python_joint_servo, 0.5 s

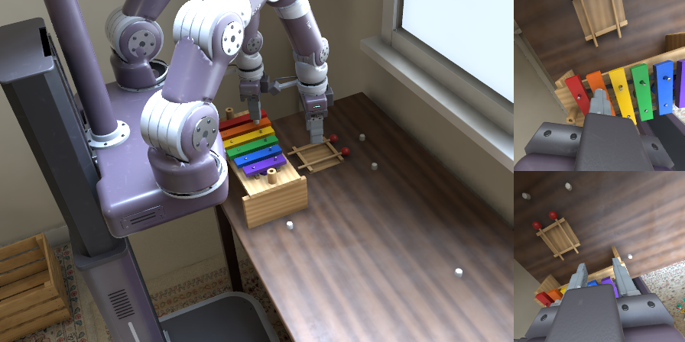R joints -33 42 21 91 0 26 47, 408 35 924, 0 0 -100, -26 -97 -1, 48. L joints 7 40 19 127 3 -6 -39, 322 220 892, 0 0 -100, -49 -87 0, 0. Torso joints 789. Base. Camera -45 -948 1743, 22 73 -65, 93 -37 -10
right.servo_j([-0.572, 0.729, 0.366, 1.596, 0.003, 0.445, 0.829])
right.gripper.move(0.048)
left.servo_j([0.115, 0.702, 0.333, 2.211, 0.047, -0.106, -0.676])
left.gripper.move(0.000)
torso.move(0.789)
base.move(0.000, 0.000, 0.000)

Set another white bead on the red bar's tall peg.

right.servo_j([-0.571, 0.731, 0.362, 1.591, 0.003, 0.452, 0.828])
left.servo_j([0.119, 0.735, 0.346, 2.184, 0.034, -0.123, -0.668])
torso.move(0.787)
